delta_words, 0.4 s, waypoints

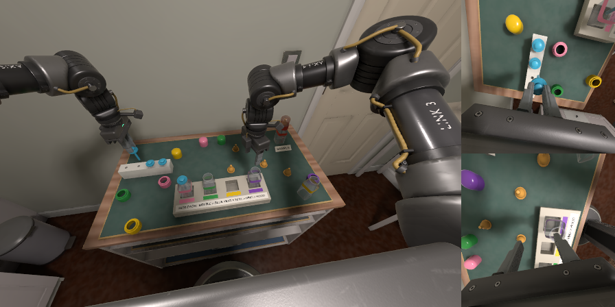R 86 461 399, 2 100 1, 46 0 -89, 61. L -392 434 421, 0 100 1, 13 1 -99, 18. Base. Camera 636, 0 75 67, 100 0 0

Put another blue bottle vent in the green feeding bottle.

R left 30 down 50 away 110 tipaway 2 ccw 46 tipright 2 L right 120 up 30 near 40 tipnear 1 close 5 B500500501
